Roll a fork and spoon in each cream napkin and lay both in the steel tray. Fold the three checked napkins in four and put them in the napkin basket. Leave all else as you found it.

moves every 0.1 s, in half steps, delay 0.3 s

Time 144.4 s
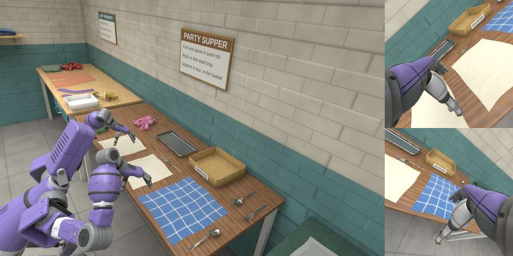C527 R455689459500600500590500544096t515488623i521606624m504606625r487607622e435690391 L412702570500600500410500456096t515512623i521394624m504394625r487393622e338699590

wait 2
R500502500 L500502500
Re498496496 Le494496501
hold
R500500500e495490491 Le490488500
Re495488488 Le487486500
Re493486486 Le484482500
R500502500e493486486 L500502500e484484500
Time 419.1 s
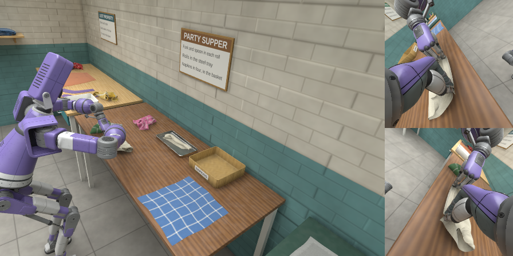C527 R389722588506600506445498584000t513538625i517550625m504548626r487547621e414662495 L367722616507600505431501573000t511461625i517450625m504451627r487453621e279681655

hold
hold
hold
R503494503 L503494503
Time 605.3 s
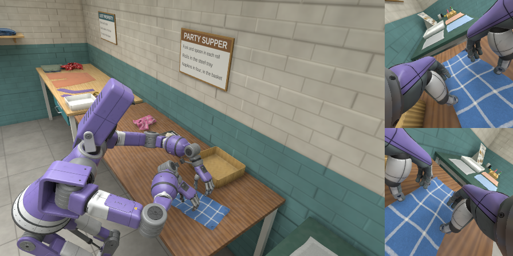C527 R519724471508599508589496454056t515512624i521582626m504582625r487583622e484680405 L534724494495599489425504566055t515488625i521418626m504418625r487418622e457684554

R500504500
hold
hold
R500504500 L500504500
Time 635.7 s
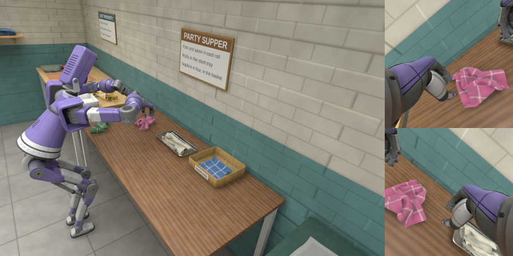C527 R431697668506599509569490572027t515526624i521568626m504568625r488567622e419653571 L396697711510599504416511447027t515474624i521433625m504432625r487432622e301669725

B500510500
B499508500
B500505500
B500503500
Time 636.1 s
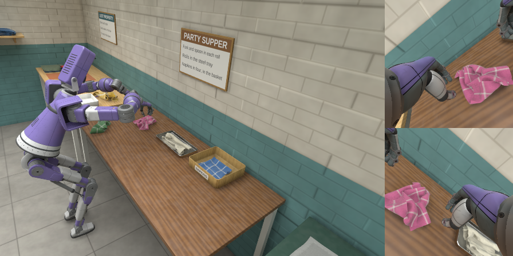C527 R427697672506599509569490572027t515526624i521568626m504568625r488567622e416653575 L393697714510599504416511447027t515474624i521433625m504432625r487432622e298669728

hold
hold
hold
hold
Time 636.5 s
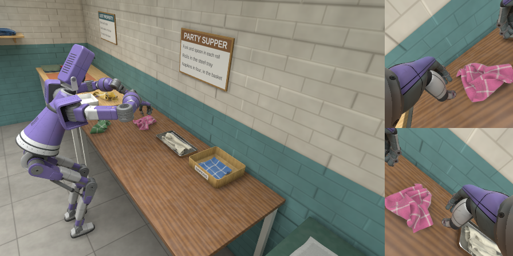C527 R426697673506599509569490572027t515526624i521568626m504568625r488567622e415653576 L391697716510599504416511447027t515474624i521433625m504432625r487432622e297669730

hold
L509500508498500499500t500501500i500498500m500499500r500498499
L519502515496500499500
L529504521494502498500m500499500
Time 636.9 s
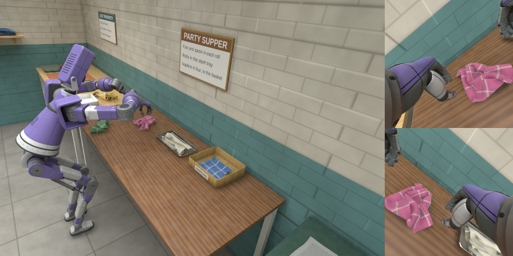C527 R426697673506599509569490572027t515526624i521568626m504568625r488567622e415653576 L391697716510599504416511447027t515474624i521433625m504432625r487432622e297669730

L535506526493502496500
L540508530493502496500
L543510533493502496500
L543514530493502496500
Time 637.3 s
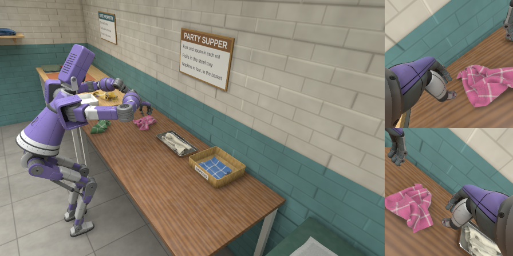C527 R426697673506599509569490572027t515526624i521568626m504568625r488567622e415653576 L397698720512599500415510448029t515475624i521431625m504431625r487431621e300670729

L543518530491502495500
L541520526491502495500
L540522527491502495500
L537522525493502496500e524500489
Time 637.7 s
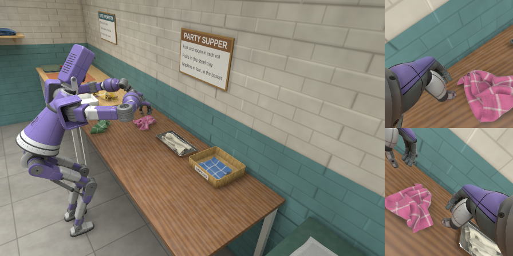C527 R426697673506599509569490572027t515526624i521568626m504568625r488567622e415653576 L406700726514599493415508449029t515475624i521431625m504431625r487430621e305671727

L535524523491502495500e526504487
L536524522488502496500
L536530522487502494500
L536534522487500494500
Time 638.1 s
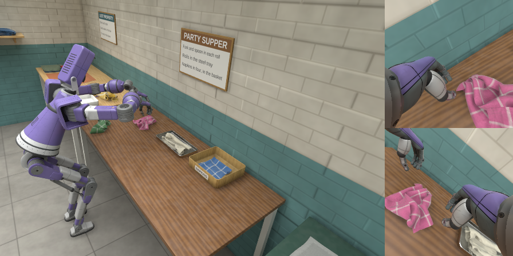C527 R426697673506599509569490572027t515526624i521568626m504568625r488567622e415653576 L414705731516598487414507450029t515475624i521431625m504431625r487430621e311672724

L535542521487500494500
L531544515487500494500
L526546509488500496500
L519548502490500497500
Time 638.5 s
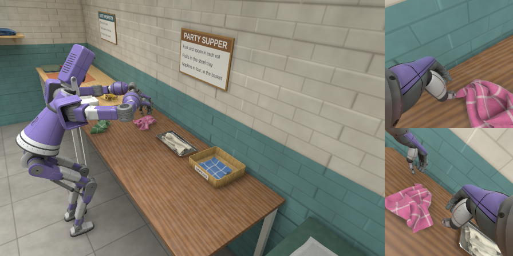C527 R426697673506599509569490572027t515526624i521568626m504568625r488567622e415653576 L422712735519595476414505450029t515475624i521431625m504431625r487430621e319675719

L512548495
L508546491498500499500
L506540489
L505530491
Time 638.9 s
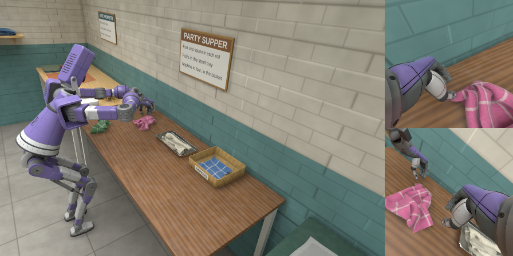C527 R426697673506599509569490572027t515526624i521568626m504568625r488567622e415653576 L426722736521593469414503450029t515475624i521431625m504431625r487430621e325679713

L504522493
L501512496
hold
hold
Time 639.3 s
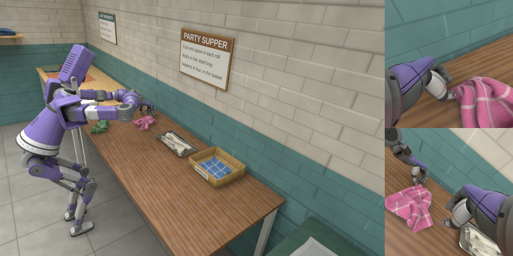C527 R426697673506599509569490572027t515526624i521568626m504568625r488567622e415653576 L427729734521593469414503450029t515475624i521431625m504431625r487430621e326682711

L497498500t500497500i500502500m500503500r500502500
L496498499t500495500i500504500m500505500r500504500
L494500498m500505500
L494500498t500496500i500504500m500505500r500504500
L495500496t500496500i500504500m500505500r500504500
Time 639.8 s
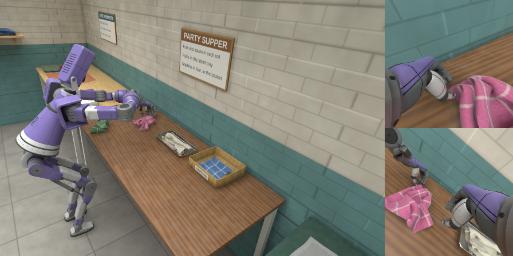C527 R426697673506599509569490572027t515526624i521568626m504568625r488567622e415653576 L427729733521593469414503450026t515474624i521432625m504433625r487432621e325683712

L495500496i500504500m500505500r500504500
L495500496t499496500i500504500m500505500r500504500
L494500498t499496500i500504500m500505500r500504500
L494500498t500496500i500504500m500505500r500504500
